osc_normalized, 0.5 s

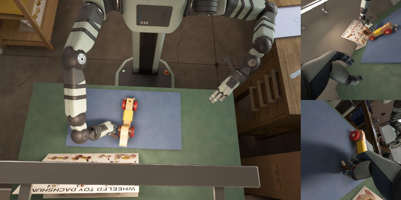R 569 -191 32, 16 13 -98, -65 76 0, 11, tips 12 29 105, 20 53 105, 5 52 105, -8 34 52. L 426 287 184, 24 -23 -94, -72 61 -33, 42, tips 13 -12 105, 20 -67 105, 6 -66 105, -8 -34 56. Base. Camera 752 -54 1065, -32 6 -95, -1 100 6

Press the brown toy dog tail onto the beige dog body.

[-0.187, -0.482, 0.093, -0.002, 0.000, 0.339, 1.00, 0.000, 0.000, 0.000, 0.000, 0.000, 0.000, 0.000, 0.000, 0.000, 0.000, 0.000, -0.008, 0.000, -0.004, 0.001, 0.000, 0.000, 0.000, -0.04, 0.000, 0.000, 0.000, 0.000, 0.000, 0.000, 0.000, 0.000, 0.000, 0.000, 0.000, 0.000, 0.000, 0.000, 0.000]
